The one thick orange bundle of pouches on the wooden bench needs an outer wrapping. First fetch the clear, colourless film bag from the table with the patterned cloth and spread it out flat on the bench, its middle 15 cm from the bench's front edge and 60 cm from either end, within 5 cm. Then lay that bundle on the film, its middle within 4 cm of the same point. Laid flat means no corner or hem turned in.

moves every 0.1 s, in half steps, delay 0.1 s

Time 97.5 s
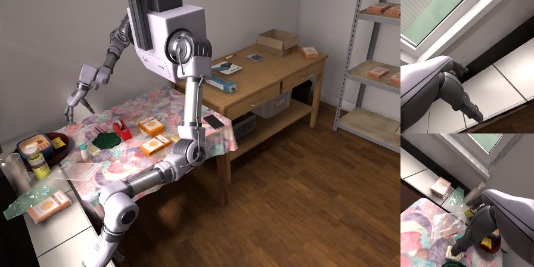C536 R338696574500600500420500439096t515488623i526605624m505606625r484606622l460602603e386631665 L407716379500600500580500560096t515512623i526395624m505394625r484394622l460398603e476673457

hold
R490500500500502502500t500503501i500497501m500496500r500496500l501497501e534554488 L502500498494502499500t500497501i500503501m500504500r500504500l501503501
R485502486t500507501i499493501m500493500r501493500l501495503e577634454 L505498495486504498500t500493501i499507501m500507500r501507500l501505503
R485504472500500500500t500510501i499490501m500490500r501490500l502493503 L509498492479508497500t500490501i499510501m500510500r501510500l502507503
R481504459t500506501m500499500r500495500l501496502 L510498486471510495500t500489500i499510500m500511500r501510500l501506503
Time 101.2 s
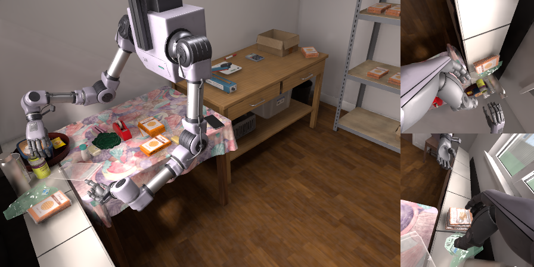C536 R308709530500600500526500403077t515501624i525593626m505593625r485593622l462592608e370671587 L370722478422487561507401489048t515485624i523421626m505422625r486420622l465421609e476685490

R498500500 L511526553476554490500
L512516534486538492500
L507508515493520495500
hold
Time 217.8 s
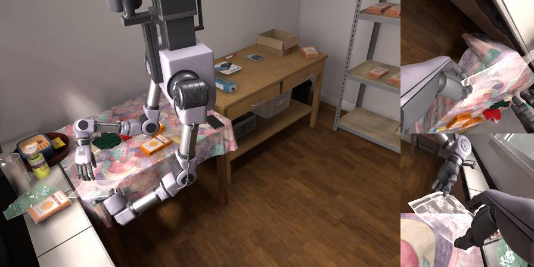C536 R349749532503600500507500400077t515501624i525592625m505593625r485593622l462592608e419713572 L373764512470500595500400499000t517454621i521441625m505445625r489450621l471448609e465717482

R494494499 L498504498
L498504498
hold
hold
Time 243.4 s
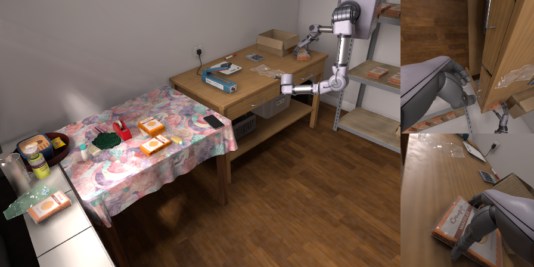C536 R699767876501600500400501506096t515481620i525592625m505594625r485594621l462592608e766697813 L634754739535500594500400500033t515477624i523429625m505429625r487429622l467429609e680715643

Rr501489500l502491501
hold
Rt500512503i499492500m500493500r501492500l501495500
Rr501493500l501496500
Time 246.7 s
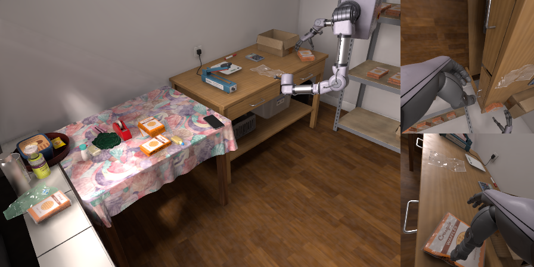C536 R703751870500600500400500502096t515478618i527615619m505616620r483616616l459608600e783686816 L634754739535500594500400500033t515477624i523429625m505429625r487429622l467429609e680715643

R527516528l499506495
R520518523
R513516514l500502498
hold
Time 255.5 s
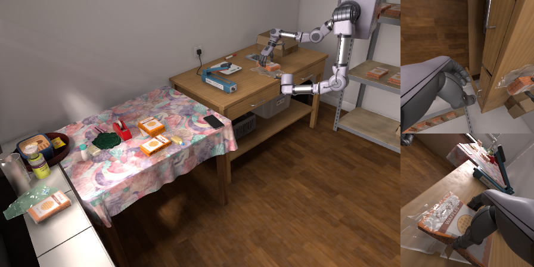C536 R615755819500600500420500440071t516497625i524584626m505584625r486583622l465581609e694695786 L634754739535500594500400500033t515477624i523429625m505429625r487429622l467429609e680715643

Rr500496500
Rt499511501
Rt499510501i500497500m500497500
Rt499509501
Rt499509501
Rt499508501i500498500l500498500
Rm500498500
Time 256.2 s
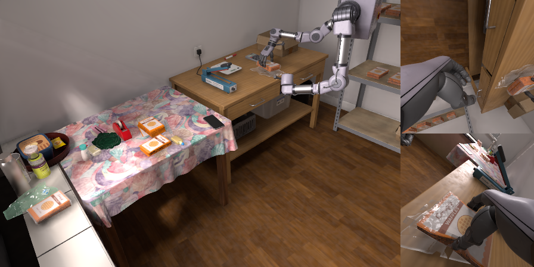C536 R615755819500600500420500440072t516496625i524584626m505584625r486583622l465581609e694695786 L634754739535500594500400500033t515477624i523429625m505429625r487429622l467429609e680715643

hold
Rt500507501
Ri500499500
Rt500506501
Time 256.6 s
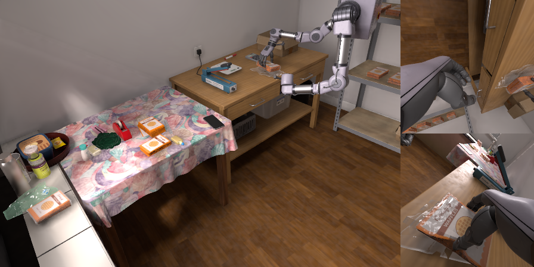C536 R615755819500600500420500440072t516496625i524584626m505584625r486583622l465580609e694695786 L634754739535500594500400500033t515477624i523429625m505429625r487429622l467429609e680715643

R500508502
R500518502
R500528502
R500530500t499507501
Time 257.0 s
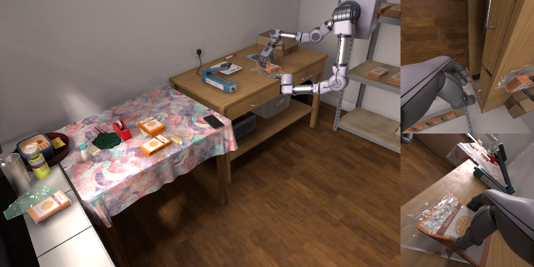C536 R615758819500600499420500440073t516496625i524584626m505584625r486582622l465580609e693694787 L634754739535500594500400500033t515477624i523429625m505429625r487429622l467429609e680715643

R500530502
R500526502
R500518502
hold
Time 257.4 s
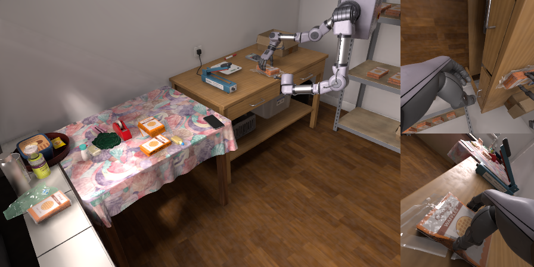C536 R615763820500600500420500440073t516496625i524584626m505584625r486582622l465580609e692693788 L634754739535500594500400500033t515477624i523429625m505429625r487429622l467429609e680715643

hold
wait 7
Rt499504501i500501500m500501500r500499500l500502500
Rt499494499i501514498m500514499r499513499l497512497
Rt499483494i503528493m500526496r498524497l494528489
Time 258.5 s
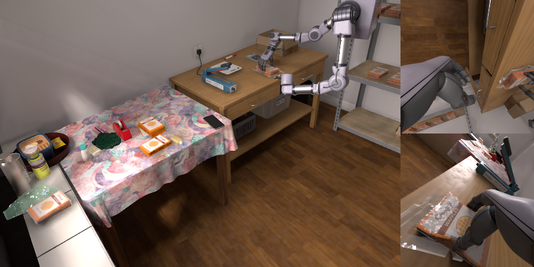C536 R615763820501600500420500440075t516495625i524585626m505585625r486583622l465582609e692693788 L634754739535500594500400500033t515477624i523429625m505429625r487429622l467429609e680715643

Rt499480492i503528492m500530493r497528494l493530486
Rt500484493i502521492m500520494r498521494
Rt500492496m500512495r499514495
Rr499508496
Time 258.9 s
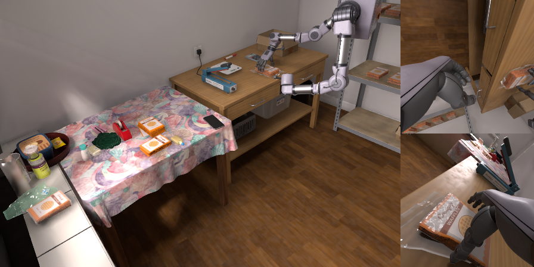C536 R615764820500600500420500440096t515475617i527616617m505615619r483613617l458613595e692693788 L634754739535500594500400500033t515477624i523429625m505429625r487429622l467429609e680715643

Rm500503499
hold
hold
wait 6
R500492500
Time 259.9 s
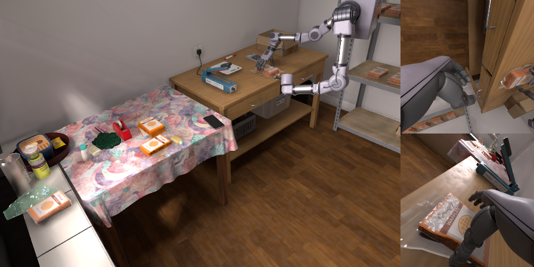C536 R615764820500600500420500440096t515475617i527618616m505619617r483619613l458614595e692693788 L634754739535500594500400500033t515477624i523429625m505429625r487429622l467429609e680715643

R498476500
R500460500
R500444500
R504432501
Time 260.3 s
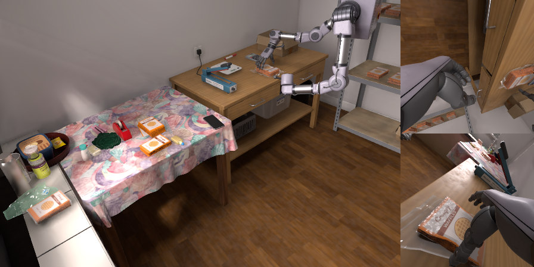C536 R615756820500600500420500440096t515475617i527618616m505619617r483619613l458614595e693695787 L634754739535500594500400500033t515477624i523429625m505429625r487429622l467429609e680715643

R513426502
R528424507
R547426512
R562428518
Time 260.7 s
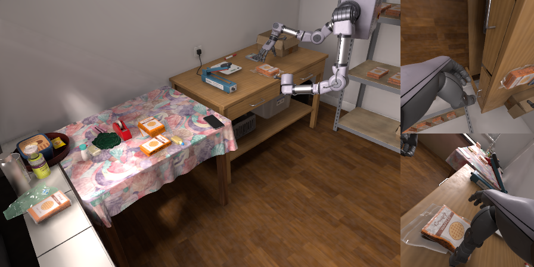C536 R619742820500600500420500440096t515475617i527618616m505619617r483619613l458614595e696697786 L634754739535500594500400500033t515477624i523429625m505429625r487429622l467429609e680715643

R572432520
R568440519
R553454513
R534468508
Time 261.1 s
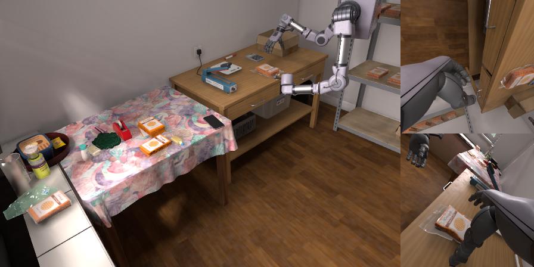C536 R634728824500600500420500440096t515475617i527618616m505619617r483619613l458614595e707703790 L634754739535500594500400500033t515477624i523429625m505429625r487429622l467429609e680715643

R515486506
hold
hold
hold
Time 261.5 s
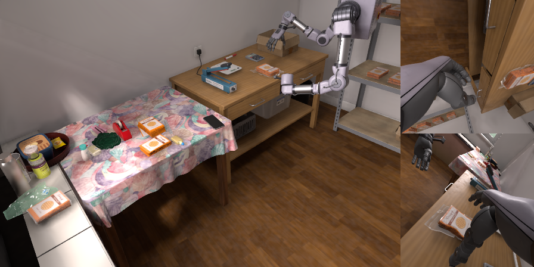C536 R636726825500600500420500440096t515475617i527618616m505619617r483619613l458614595e708703791 L634754739535500594500400500033t515477624i523429625m505429625r487429622l467429609e680715643

hold
hold
hold
hold
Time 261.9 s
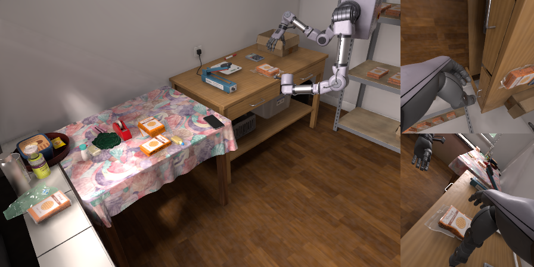C536 R636726825500600500420500440096t515475617i527618616m505619617r483619613l458614595e708703791 L634754739535500594500400500033t515477624i523429625m505429625r487429622l467429609e680715643

hold
hold
hold
hold
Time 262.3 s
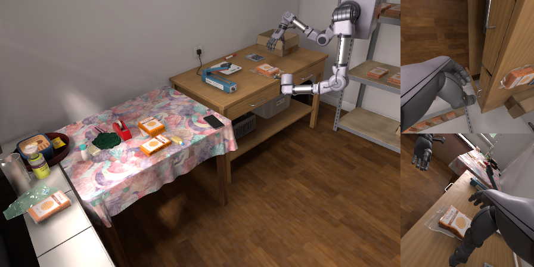C536 R636726825500600500420500440096t515475617i527618616m505619617r483619613l458614595e708703791 L634754739535500594500400500033t515477624i523429625m505429625r487429622l467429609e680715643

done
